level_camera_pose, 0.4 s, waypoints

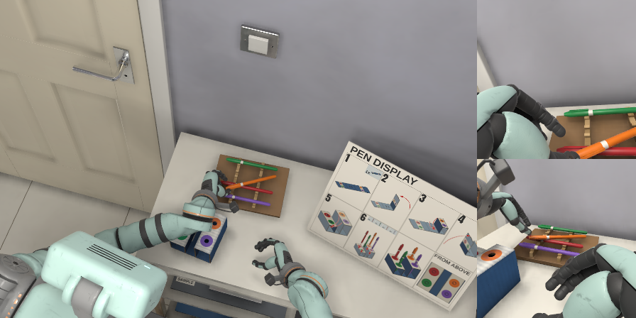R 101 1590 555, -69 71 18, 25 0 97, 26, tips 13 20 104, 18 59 106, 3 58 105. L 20 1603 754, 49 82 29, 29 16 -94, 11, tips 12 -23 104, 13 -56 106, 5 -37 62. Base. Camera 1678, 3 89 46, 100 -3 0
R525897389431571518525500597026t500500500i500500500m500500500 L505901439549582529529516406011t500500500i500500500m500500500 B500500500

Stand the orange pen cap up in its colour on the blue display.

R525898389431571518525500597026m500499500 L510908441549582529531515406011i501500500m500500499
